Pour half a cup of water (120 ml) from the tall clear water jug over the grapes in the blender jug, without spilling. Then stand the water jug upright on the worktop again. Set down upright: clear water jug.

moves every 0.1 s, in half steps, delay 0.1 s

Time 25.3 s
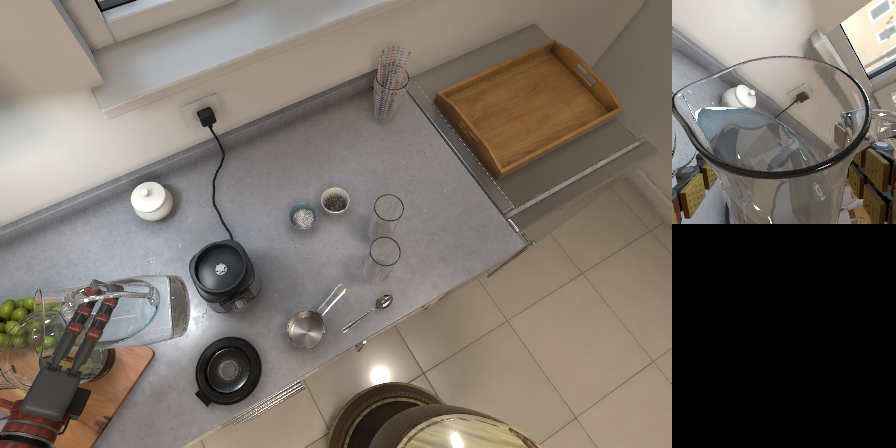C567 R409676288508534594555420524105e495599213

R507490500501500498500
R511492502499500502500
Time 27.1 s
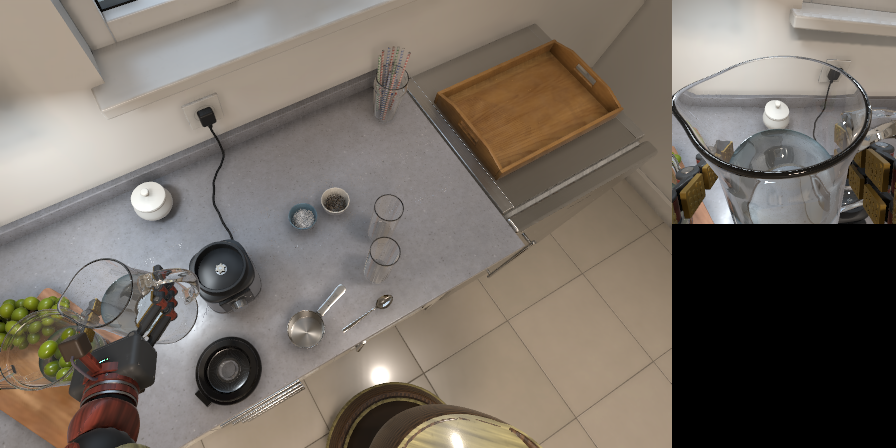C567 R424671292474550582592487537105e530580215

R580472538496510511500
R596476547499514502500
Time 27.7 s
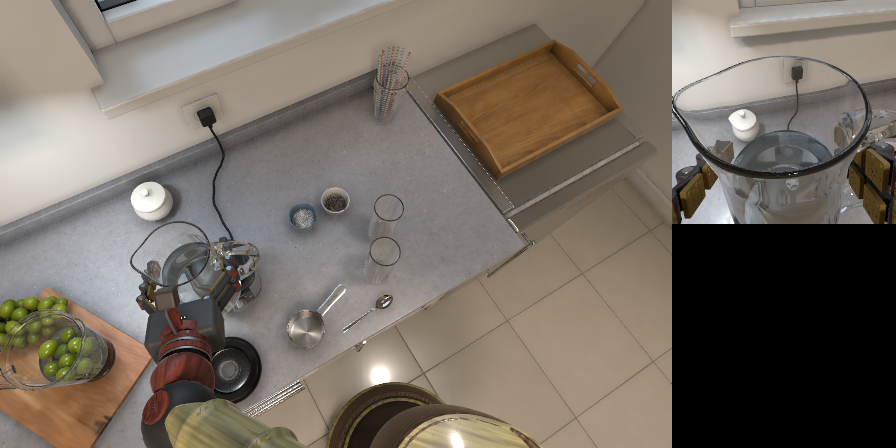C567 R450667306479550584597498526105e547576214

R600482547498516499500
R600484547498516499500
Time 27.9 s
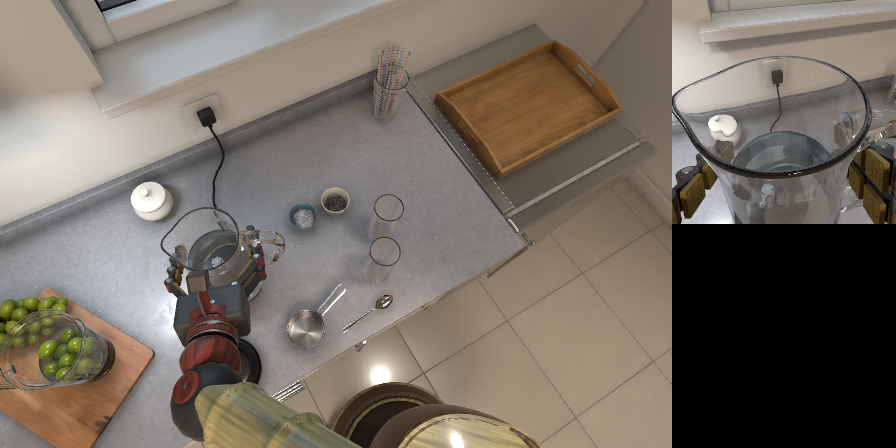C567 R460666312483550585598498521105e552575214

R598482546501516498500
R598484546501516498500
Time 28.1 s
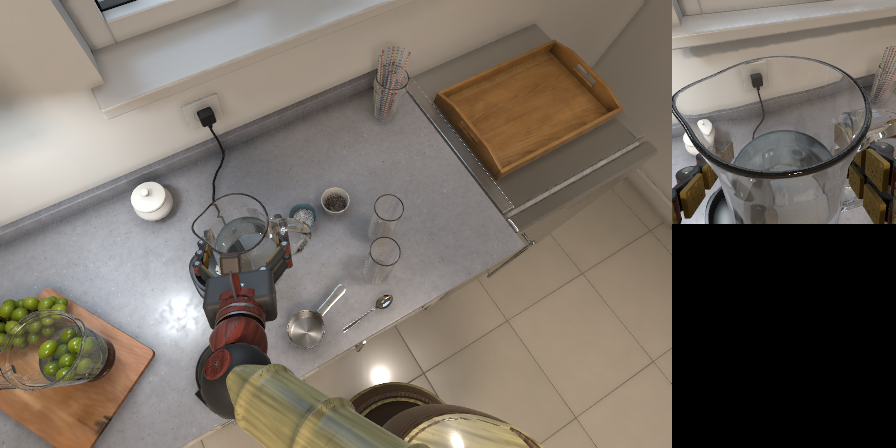C567 R471666318488550585599498515105e556575213

R597484545501516498500
R597482545501518498500
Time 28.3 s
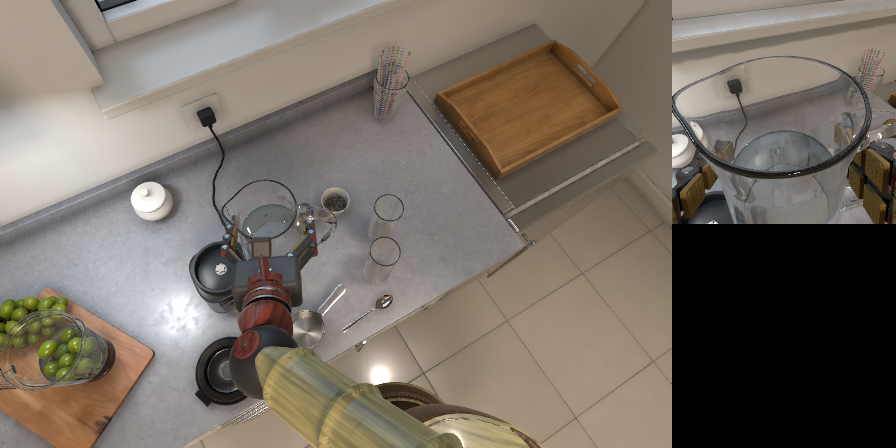C567 R481665324492550586599498510105e559575212

R599482544501518498500
R599482544498516499500
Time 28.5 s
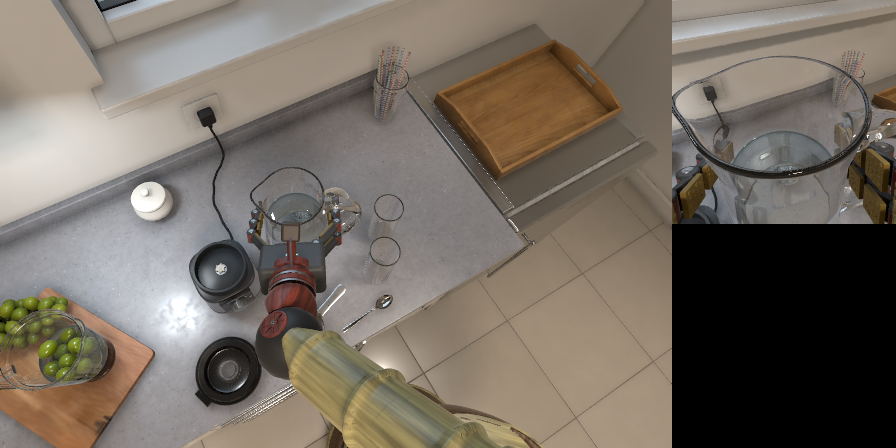C567 R492664329498549587600498504105e561575212

R598482546498516499500
R598480546501516498500
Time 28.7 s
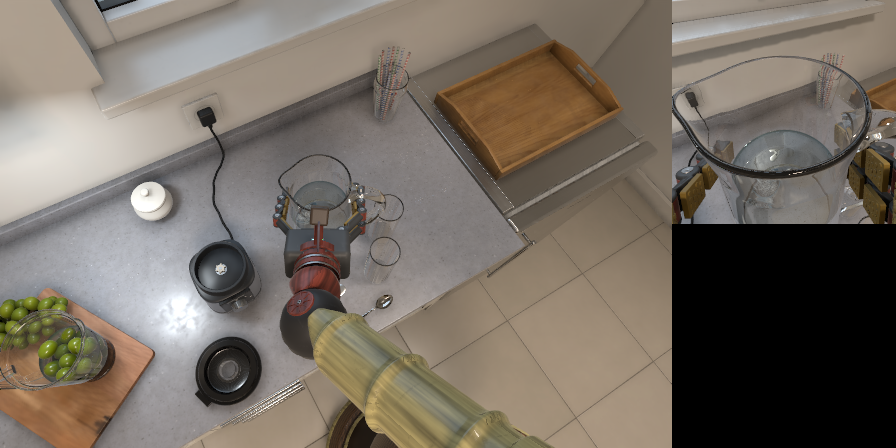C567 R502664335502550587600498499105e563574211

R597482545501516498500
R597484545500516500500
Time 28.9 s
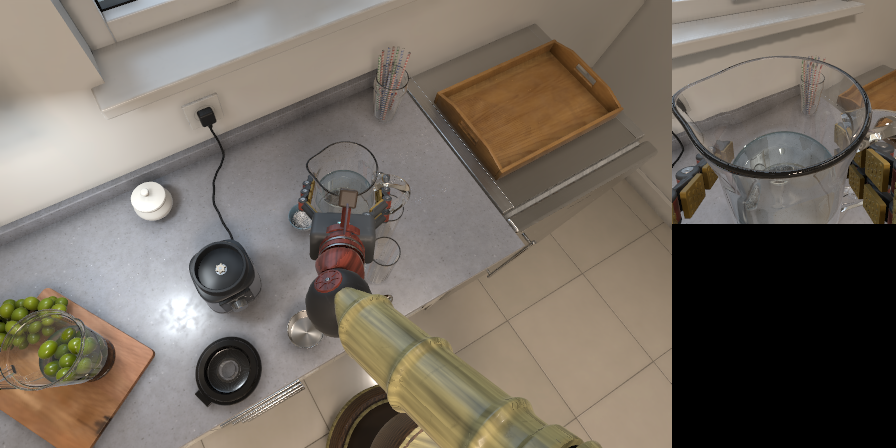C567 R513663341507549587600498493105e564574211

R597486545500516500500
R598490543501516498500
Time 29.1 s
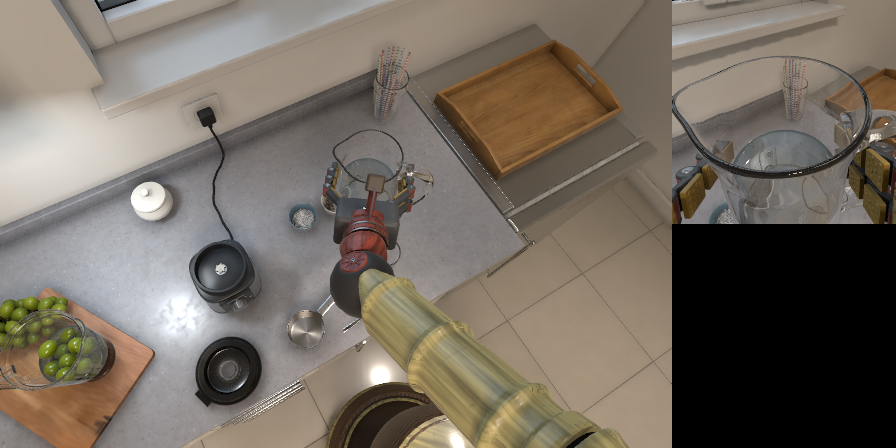C567 R523663347512549586599498488105e564574211

R598490543499516497500
R597490545498516499500
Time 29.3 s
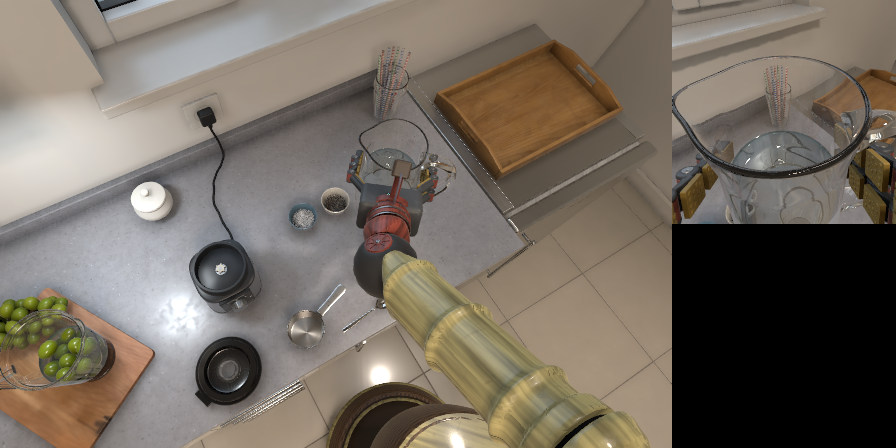C567 R534663352516549586598498482105e564575213

R598490546500516500500
R598494546501516498500
